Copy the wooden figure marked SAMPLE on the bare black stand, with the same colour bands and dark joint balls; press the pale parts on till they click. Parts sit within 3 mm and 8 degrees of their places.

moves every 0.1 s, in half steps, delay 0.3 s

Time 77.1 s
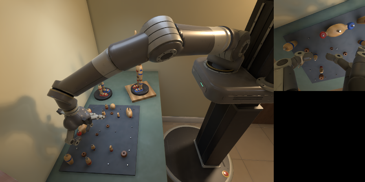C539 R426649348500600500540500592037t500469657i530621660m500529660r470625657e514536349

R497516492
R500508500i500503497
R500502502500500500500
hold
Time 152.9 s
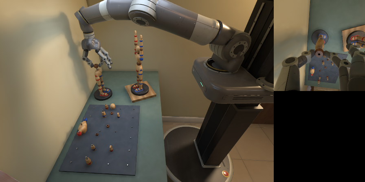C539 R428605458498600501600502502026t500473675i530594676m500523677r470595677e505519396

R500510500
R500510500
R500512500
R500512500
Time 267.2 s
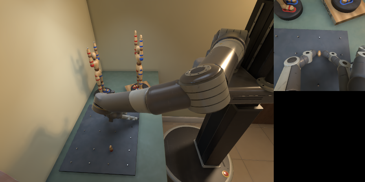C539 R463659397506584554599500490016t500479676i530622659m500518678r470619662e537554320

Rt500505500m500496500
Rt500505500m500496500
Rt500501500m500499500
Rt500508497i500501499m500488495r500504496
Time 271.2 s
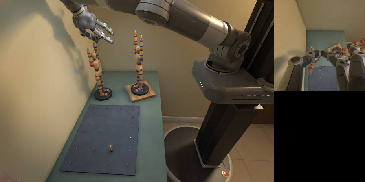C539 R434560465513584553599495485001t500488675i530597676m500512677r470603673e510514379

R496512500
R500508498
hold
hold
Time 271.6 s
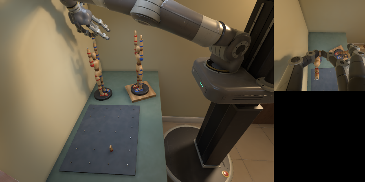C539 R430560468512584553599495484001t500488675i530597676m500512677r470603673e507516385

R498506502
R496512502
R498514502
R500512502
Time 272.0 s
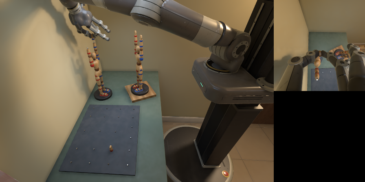C539 R430561468512584553599496484001t500488675i530597676m500512677r470603673e507516385

R502510500
R500510498
R498508500
hold
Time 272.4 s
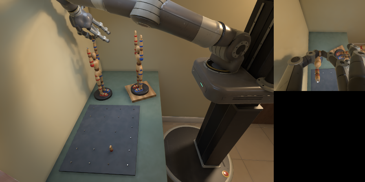C539 R430564469512584553599496484001t500488675i530597676m500512677r470603673e507517384

R500500500
hold
hold
hold
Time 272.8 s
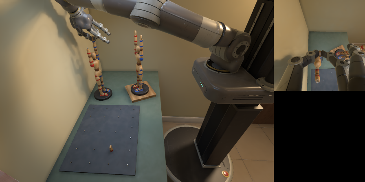C539 R430565469512584553599496484001t500488675i530597676m500512677r470603673e507518384

R500504500
R500508500
R500510500
R500514500
R500518500
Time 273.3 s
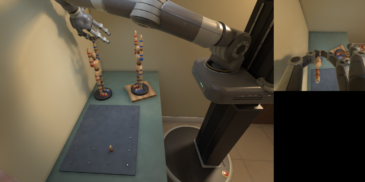C539 R430565468512584553599496485001t500488675i530597676m500512677r470603673e507518384

R498520500498500498500
R498520500
R498516500
R498506500
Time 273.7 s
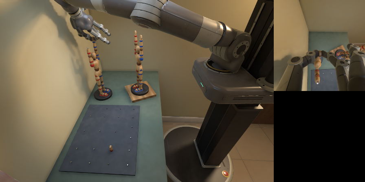C539 R430566469512584554599496485001t500488675i530597676m500512677r470603673e507518383

R498496500
R500494502
hold
R500496500
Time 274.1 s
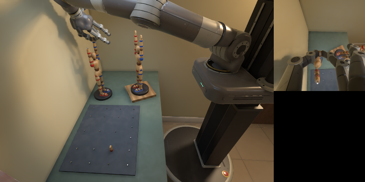C539 R430566468513584553599495485001t500488675i530597676m500512677r470603673e507518384

hold
R500500500
hold
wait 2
Rt500517492i500499500m500472486r500505497
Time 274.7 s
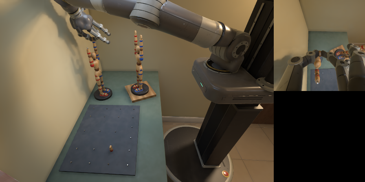C539 R430566469513584553599495485001t500488675i530597676m500512677r470603673e507518384

Rt500507497m500488495r500502499
Rt500499500i500501500m500501500r500499500
Rt500498500i500501500m500502500r500498501
Rt500497500m500502500
Rm500502500
Rt500497500i500503498r500503498
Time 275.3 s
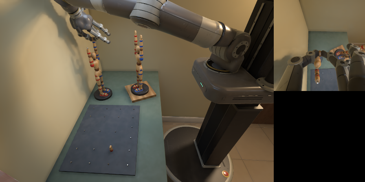C539 R430565468513584553599495485004t500486675i530597676m500514678r470603673e507518384

hold
R502500500t500497500i500510494m500501500r500507496
R503496488t500494500i500516490m500504500r500513491
R502492472i500516490r500513490
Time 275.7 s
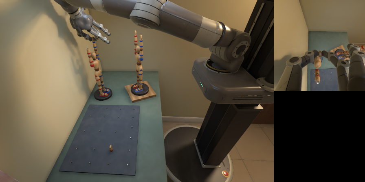C539 R430565469512584553599495485010t500483675i530599675m500516678r470605672e507518384

R506488441i500515489m500504500r500510492
R510486413500498500500i500511492r500509493
R512484391i500508494
R513484381502498500500r500504496
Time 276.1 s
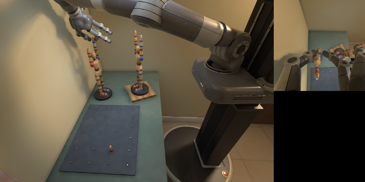C539 R430564462512584553599495485019t500478675i530616664m500520678r470618663e509516379

R513484377t500499501r500502498
R515484375500500500500i500501499
R515484375
R515484375500500500500
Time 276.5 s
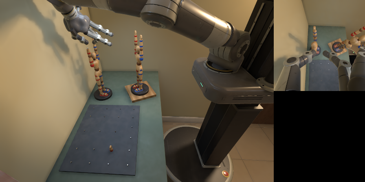C539 R433561437510584554599496487021t500477675i530623659m500521678r470624658e517512361

R513492381
R514506387500500500500
R515534401
R518562414498498498500
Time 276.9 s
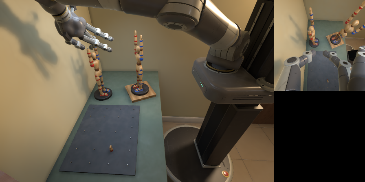C539 R437558409509584554599498487022t500476676i530623659m500521678r470624657e526510347

R521584426
R523598434500500500500
R524606438
R522606438
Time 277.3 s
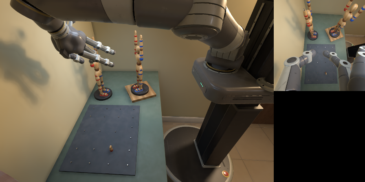C539 R441570390508584554599497489022t500476676i530623659m500521678r470624657e533515336

R522606438498498500500
R522606438
R521604436500498502500
R521604436
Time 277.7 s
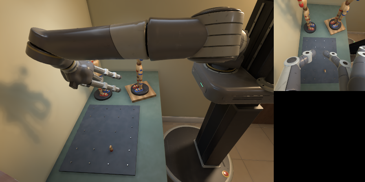C539 R446594376508584554599498489022t500476676i530623659m500521678r470624657e538526325

R524606438
R522606440
R522604438498498500500
R521602436
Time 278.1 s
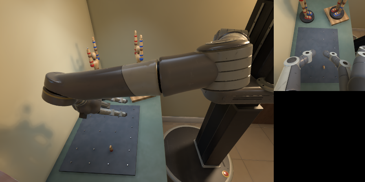C539 R451617362507583555599499489022t500476676i530623659m500521678r470625657e543539318

R522594440498498502500e524580478
R520584444e527580484
R517560457500498502500
R510536473
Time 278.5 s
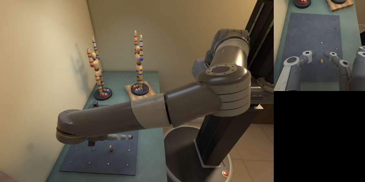C539 R455637350507584554599499490022t500476676i530623659m500521678r470625657e545549315

R505520488498498500500
hold
hold
hold
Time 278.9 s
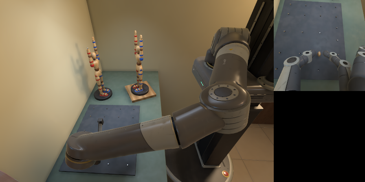C539 R459650341505583555600500491022t500476676i530623659m500521678r470625657e549563312

hold
R500514502
R500530504e500528504
R500538504498500500500e504544504
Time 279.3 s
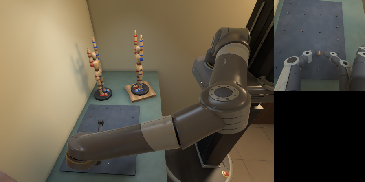C539 R459649341505584554600500492022t500476676i530623659m500521678r470625657e549562312

R500538500t500505500m500497501
R502530500t500506500m500496501
R500518500m500495500
R500510502t500506500m500494500
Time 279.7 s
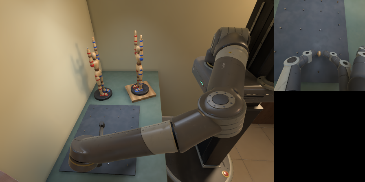C539 R459657342505584554600500492020t500477676i530623659m500521678r470624657e549570313

Rt500506500m500494500
Rt500506500m500495500
Rt500506500m500494500
Rt500505498m500492497r500499501
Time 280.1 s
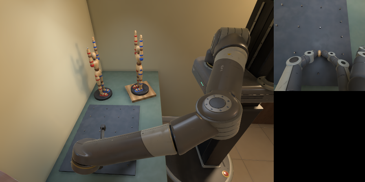C539 R459660342505584554600500492007t500484676i530623659m500515679r470624657e549571314

R500498500t500512494i500498501m500479490r500494505
R500492500t500520489i500495504m500468481r500493506
R500484500t500521488i500492507m500466480r500492506
R500472500t500522489i500494505m500465481r500492506
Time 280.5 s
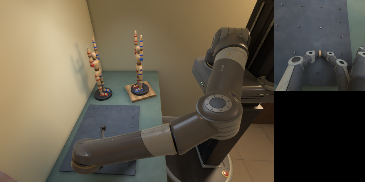C539 R459660342505584554600500492003t500487676i530622660m500513679r470623658e549571314

R500466500i500495504m500466481r500492506
R500476500i500495503r500492505
Rr500492505
Ri500497502r500492505
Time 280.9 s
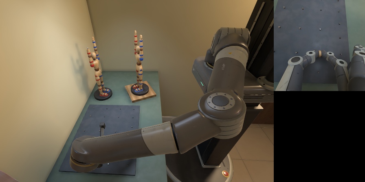C539 R459654342504584554600500492001t500488675i530612667m500512678r470613666e550568313

Ri500494503r500492505
R500498502r500492505
R497488512i500496502r500493504
R492474527i500495502
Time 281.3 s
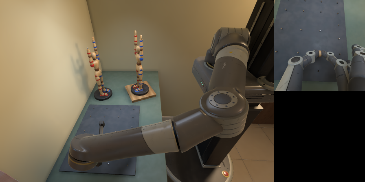C539 R459653342505584554600500492001t500488675i530607671m500512678r470603672e550567313

R485454547500502500500i500494503r500498501
R479438568
R476424582500502500500i500495502r500499500
R474416588502504500500
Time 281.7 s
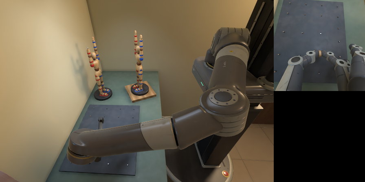C539 R457648347505584554600500491001t500488675i530599674m500512678r470597676e549564313

R473414590
R473416592r500498500
R473414590500502500500
R473414590500504500500
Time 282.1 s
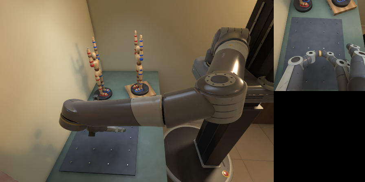C539 R451630366506584554599500489001t500488675i530594676m500512678r470596676e543553316

R473416592
R473416590502502500500
R473414590502502500500
R473414590
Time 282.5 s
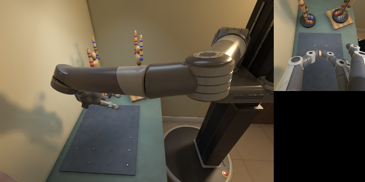C539 R445611387507584553599500488001t500488675i530594676m500512678r470594676e534541323

R473414590500502500500
R473416590500504500500
R473416592
R473416592502502500500
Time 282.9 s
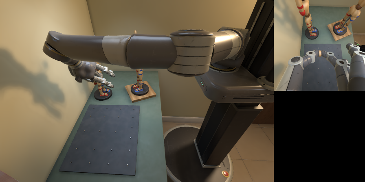C539 R438592406508584553599499486001t500488675i530594676m500512678r470594676e525531335

R473416590
R472416588500502500500
R474424584500502500500
R478436578
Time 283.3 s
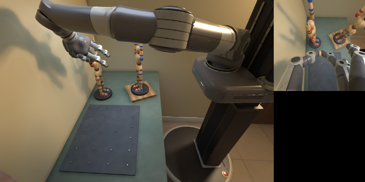C539 R432573427510584554599499484001t500488675i530594676m500512678r470594676e516523351

R484462557
R489486535
R493504515500500500500
R498512504
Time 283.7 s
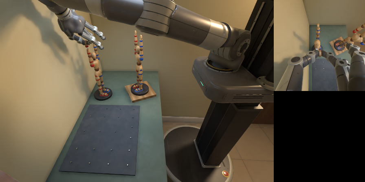C539 R427559443511584553599498483001t500488675i530594676m500512678r470594676e510519369

hold
hold
R500500500
hold
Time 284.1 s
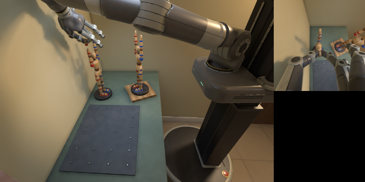C539 R426561445511584553599498483001t500488675i530594676m500512678r470594676e509519371

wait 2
R498506500500502502500
R498510500
R498512500
R500512500t500521490m500465480
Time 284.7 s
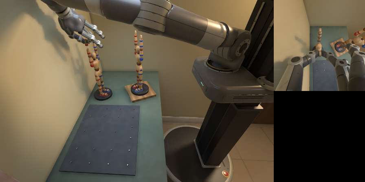C539 R426561445511584553598499483001t500488675i530594676m500512678r470594676e509520371

R500512500
R500510500
R500508500
hold
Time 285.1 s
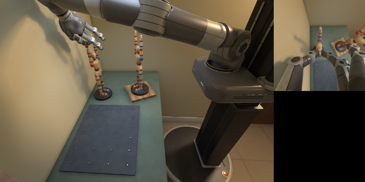C539 R426564445510584554598499482001t500488675i530594676m500512678r470594676e508521370

hold
hold
R500504500
R500508500
